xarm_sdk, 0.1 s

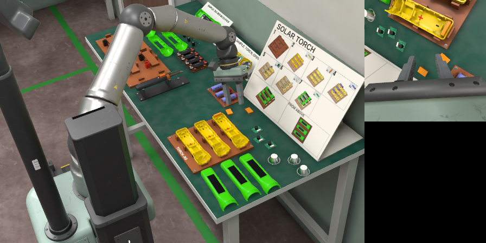R 190 -543 68, -44 10 -89, 78 53 -32, 40. Camera -1019 140 1206, 70 -28 -66, -44 -90 -9
arm.set_servo_cartesian([190.0, -543.0, 68.1, -160.0, -18.4, 117.8])
arm.set_gripper_position(311)

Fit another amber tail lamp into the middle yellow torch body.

arm.set_servo_cartesian([187.0, -557.9, 65.0, -165.4, -4.8, 109.3])
